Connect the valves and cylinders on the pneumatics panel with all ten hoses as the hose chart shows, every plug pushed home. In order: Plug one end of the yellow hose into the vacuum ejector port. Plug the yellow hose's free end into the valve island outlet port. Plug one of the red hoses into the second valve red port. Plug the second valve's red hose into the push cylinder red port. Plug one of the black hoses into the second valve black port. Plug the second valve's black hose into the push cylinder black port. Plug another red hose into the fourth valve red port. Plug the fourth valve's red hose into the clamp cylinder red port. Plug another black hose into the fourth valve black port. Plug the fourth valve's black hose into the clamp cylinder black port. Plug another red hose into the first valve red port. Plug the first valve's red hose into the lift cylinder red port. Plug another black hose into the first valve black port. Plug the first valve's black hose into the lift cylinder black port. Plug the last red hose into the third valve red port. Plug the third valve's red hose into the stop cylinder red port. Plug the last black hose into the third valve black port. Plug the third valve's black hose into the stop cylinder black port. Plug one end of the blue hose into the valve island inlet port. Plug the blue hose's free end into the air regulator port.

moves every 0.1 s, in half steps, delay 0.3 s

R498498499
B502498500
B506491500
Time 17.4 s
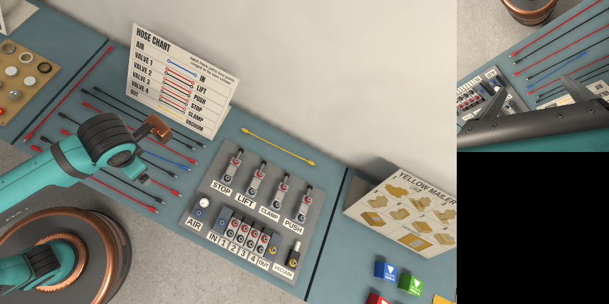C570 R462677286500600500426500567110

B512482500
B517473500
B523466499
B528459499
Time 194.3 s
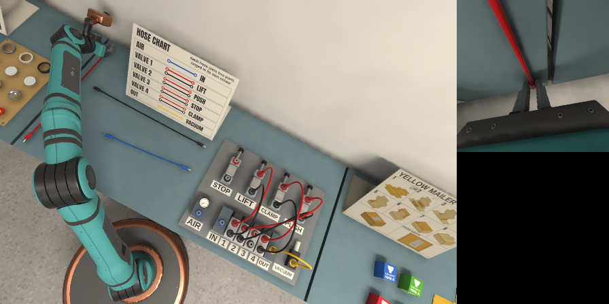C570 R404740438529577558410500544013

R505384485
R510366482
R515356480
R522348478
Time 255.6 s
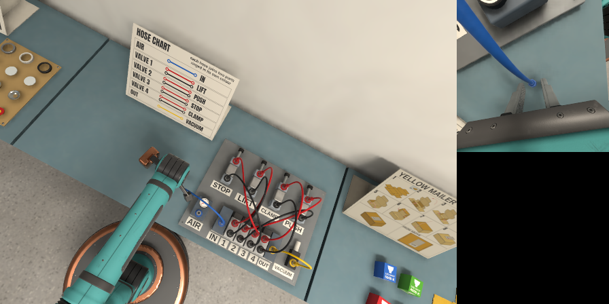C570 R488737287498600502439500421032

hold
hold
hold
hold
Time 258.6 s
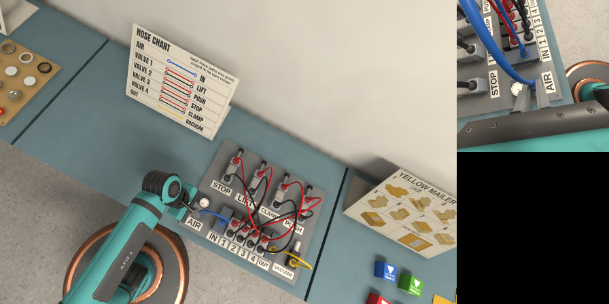C570 R512721259549584476456500410013

hold
R499504497
hold
hold
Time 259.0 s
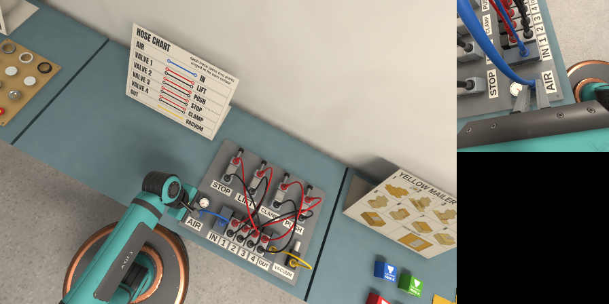C570 R512722259549584476456501410012

R501510498
R501518498501500503500
R501524498
R501524498501500504500
R501524498501500504500
hold
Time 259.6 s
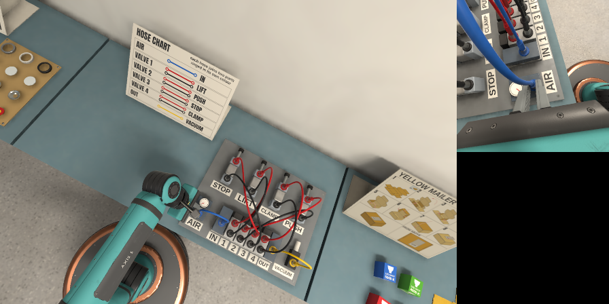C570 R512723259549584477456501410012

hold
R501504498499500502500
R499496497500500500500
R499494497
hold
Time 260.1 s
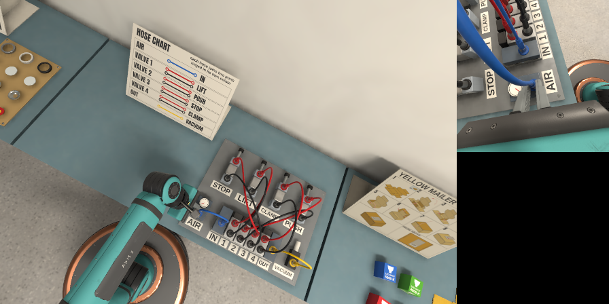C570 R512725259549584476456501410012

hold
R499496497498500499514
hold
R489482503
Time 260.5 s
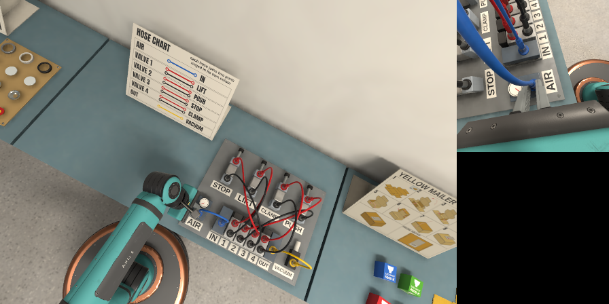C570 R512725259549584477456500410012

R476462509
R463438517
R453424522500500500510
R442418527
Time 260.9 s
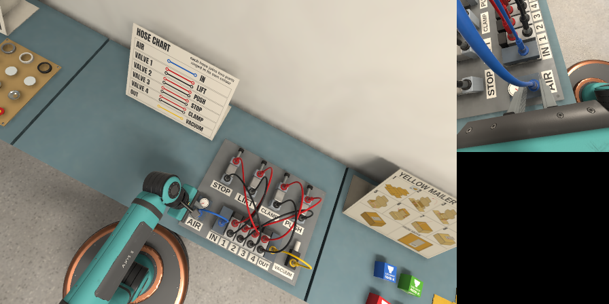C570 R511724260549584476456500410026

R433418530500500500518
R428422533
R430428534500500500505
R440442529
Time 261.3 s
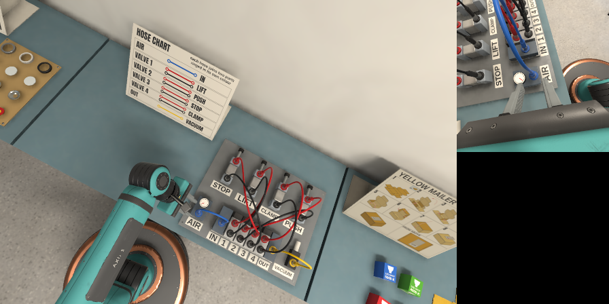C570 R502709264549584476456500410047

R455458521
R473476510
hold
hold
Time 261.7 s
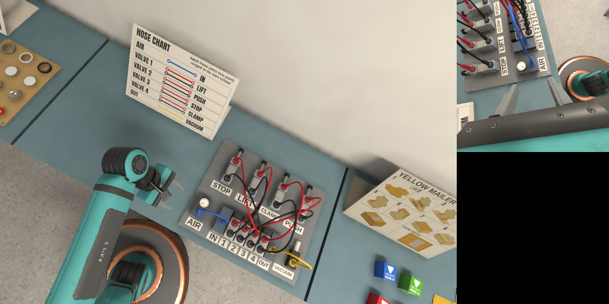C570 R490697270549584476456500410059

hold
hold
hold
hold
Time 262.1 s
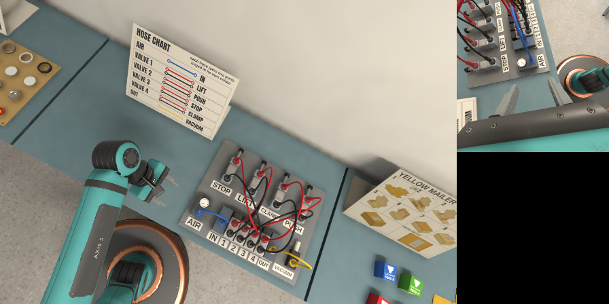C570 R488695271549584476456500410059

hold
hold
hold
hold
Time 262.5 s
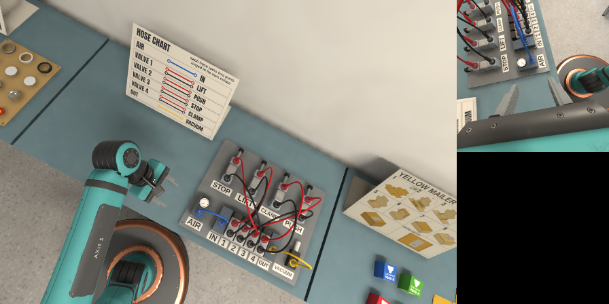C570 R488695271549584476456500410059

hold
hold
hold
hold
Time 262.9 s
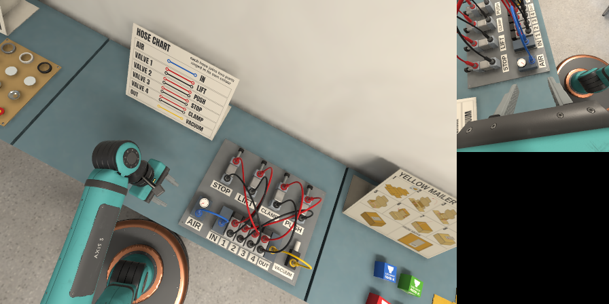C570 R488695271549584476456500410059

done
